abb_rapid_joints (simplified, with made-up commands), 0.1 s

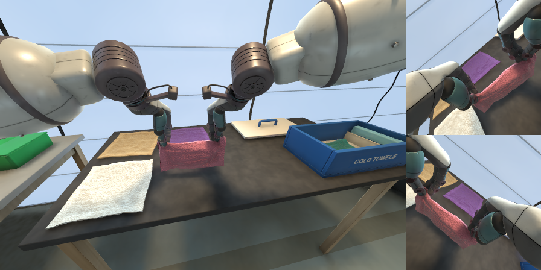R joints 3 135 45 126 83 -54 73, 679 -152 167, 0 -1 -100, 100 9 0, 0, tips 21 57 149, 32 66 153, 6 68 153. L joints 139 42 -83 121 71 -83 67, 694 34 167, 0 0 -100, -97 23 0, 0, tips 22 -51 152, 29 -72 154, 6 -69 152. Torso joints 253. Base. Head -11 29. Camera 275 -18 408, 86 -17 -48, -20 -98 0
T_ROB_R: MoveAbsJ [2.8,135.0,45.0,125.7,82.6,-54.4,73.1], v10, fine, tool0;
T_ROB_R: g_MoveTo 0.0;
T_ROB_R: Set_thumb [21.3,57.0,149.5];
T_ROB_R: Set_index [31.9,66.1,153.0];
T_ROB_R: Set_middle [5.9,68.5,152.6];
T_ROB_L: MoveAbsJ [138.7,41.9,-83.1,120.6,70.6,-83.1,66.9], v10, fine, tool0;
T_ROB_L: g_MoveTo 0.0;
T_ROB_L: Set_thumb [22.0,-51.4,151.7];
T_ROB_L: Set_index [28.8,-72.2,154.4];
T_ROB_L: Set_middle [6.3,-69.5,152.5];
Set_torso [253.5];
Set_base [0.0,0.0,0.0];
Set_head [-11.5,28.6];

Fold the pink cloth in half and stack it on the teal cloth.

T_ROB_R: MoveAbsJ [2.7,135.0,45.0,125.6,82.6,-54.4,73.2], v10, fine, tool0;
T_ROB_R: Set_thumb [24.7,77.0,139.5];
T_ROB_R: Set_index [29.3,51.4,146.1];
T_ROB_R: Set_middle [6.0,62.3,149.5];
T_ROB_L: Set_thumb [25.3,-78.3,139.6];
T_ROB_L: Set_index [29.0,-51.3,145.8];
T_ROB_L: Set_middle [6.1,-63.1,149.5];
Set_base [-0.1,0.1,0.0];
